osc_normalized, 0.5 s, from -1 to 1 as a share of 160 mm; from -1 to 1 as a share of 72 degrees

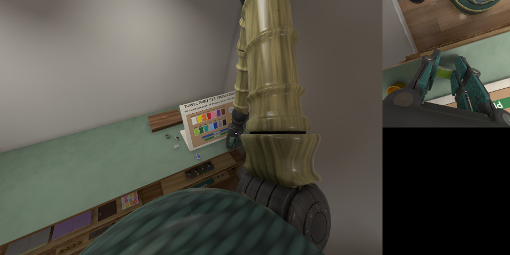R 385 -530 28, -10 10 -99, 68 73 0, 29. Base. Head -33 48. Camera 116 -44 726, 56 -37 -74, -55 -83 0

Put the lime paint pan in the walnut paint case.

[0.060, -0.030, 0.233, 0.000, 0.000, 0.000, 0.62, 0.000, 0.000, 0.000, 0.000, 0.000]
